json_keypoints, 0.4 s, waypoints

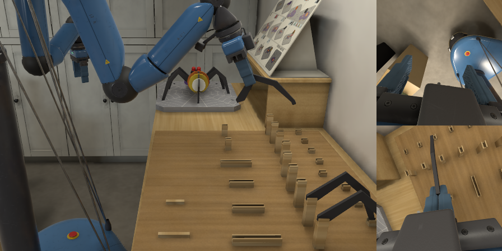R 460 -439 216, 37 -22 -90, -68 -72 -10, 5. L 270 420 56, 0 1 -100, 0 -100 -1, 94. Base. Camera -185 -1131 470, 51 77 -38, 84 -55 1
{"right": {"points": [415.7, -412.1, 324.1, 468.6, -429.9, 217.2, 451.4, -448.1, 214.6]}, "left": {"points": [269.6, 419.0, 176.2, 269.8, 362.9, 55.8, 269.9, 476.9, 56.6]}, "base": [0.0, 0.0, 0.000]}

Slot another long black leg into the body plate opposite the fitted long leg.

{"right": {"points": [451.3, -291.6, 326.8, 511.0, -296.6, 222.4, 496.2, -309.0, 216.4]}, "left": {"points": [269.8, 418.9, 176.2, 270.0, 362.6, 55.9, 270.2, 476.6, 56.6]}, "base": [-0.1, -0.1, 0.000]}
